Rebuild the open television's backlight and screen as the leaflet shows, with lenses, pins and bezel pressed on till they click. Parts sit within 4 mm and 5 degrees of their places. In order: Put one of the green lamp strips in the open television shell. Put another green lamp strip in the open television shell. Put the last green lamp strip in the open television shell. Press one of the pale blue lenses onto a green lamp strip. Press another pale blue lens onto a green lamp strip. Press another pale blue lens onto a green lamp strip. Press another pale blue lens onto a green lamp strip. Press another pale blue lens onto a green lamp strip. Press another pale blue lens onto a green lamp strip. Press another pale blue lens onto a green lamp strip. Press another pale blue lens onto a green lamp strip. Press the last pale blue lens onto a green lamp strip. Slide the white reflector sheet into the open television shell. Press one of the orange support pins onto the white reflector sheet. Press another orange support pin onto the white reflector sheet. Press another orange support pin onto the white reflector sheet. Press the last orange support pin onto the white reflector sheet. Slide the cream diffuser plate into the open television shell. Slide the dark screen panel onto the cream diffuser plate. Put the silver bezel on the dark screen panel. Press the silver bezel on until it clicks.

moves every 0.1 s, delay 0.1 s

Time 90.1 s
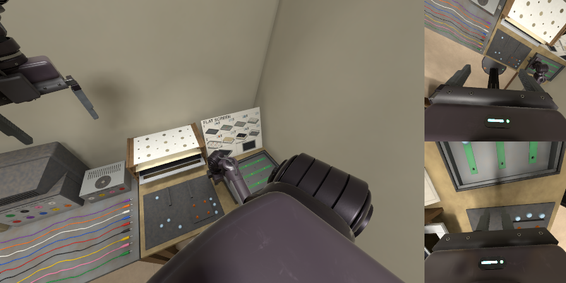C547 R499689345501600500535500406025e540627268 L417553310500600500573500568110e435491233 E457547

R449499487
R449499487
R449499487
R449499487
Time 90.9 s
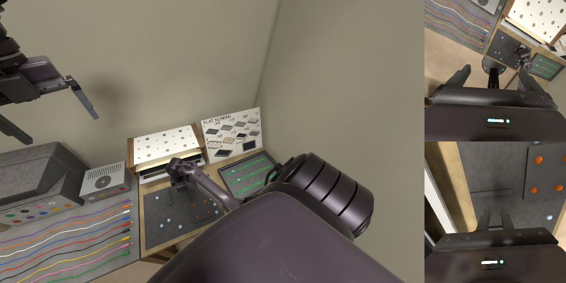C547 R454689335501600500535499406025e525625284 L418553310500600500573500568110e435491233 E457547

R449499487
R449500488
R452502488
R464511490
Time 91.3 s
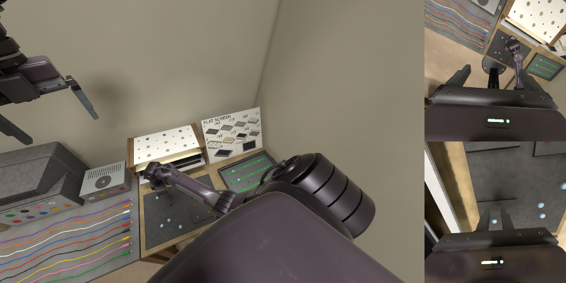C547 R431689330501600500535499406025e509618290 L418553310500600500573500568110e435491233 E457547

R478519494
R491514497
hold
hold
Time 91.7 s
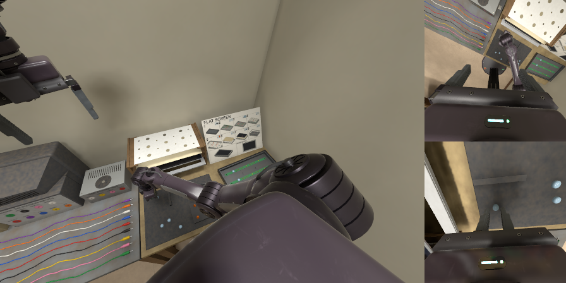C547 R423695328501600500535499406025e502614292 L418553310500600500573500568110e436491233 E457547

hold
hold
R501500499
hold
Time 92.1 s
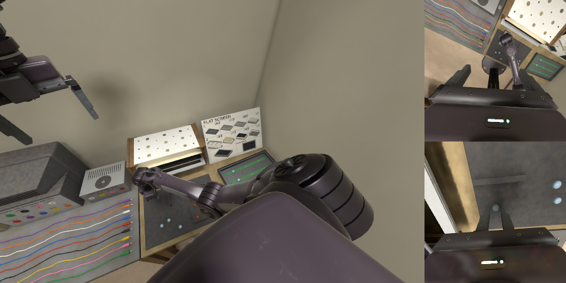C547 R423695328500600500535500406025e502614293 L418553310500600500573500568110e435491233 E457547

hold
hold
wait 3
R502499499
hold
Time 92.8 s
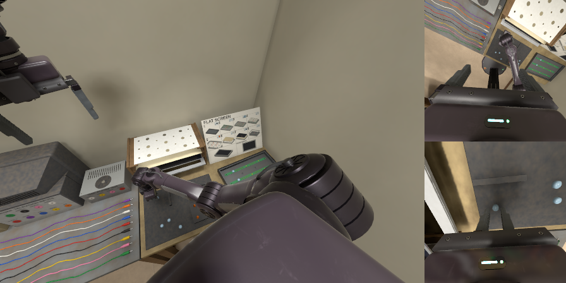C547 R423695328500600500535500406025e502614292 L418553310500600500573500568110e435491233 E457547

hold
hold
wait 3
R501505499
R501511499
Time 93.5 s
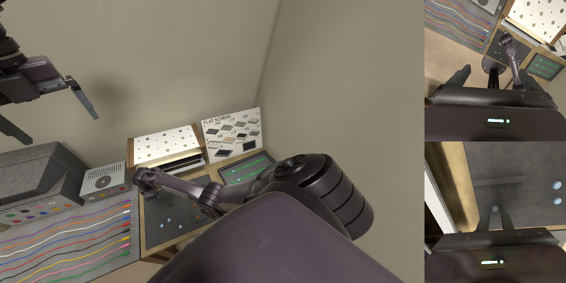C547 R423696328500600500535500406025e502614293 L418553310500600500573500568110e435491233 E457547

R501512499
R501509499
R501505499
R501501499
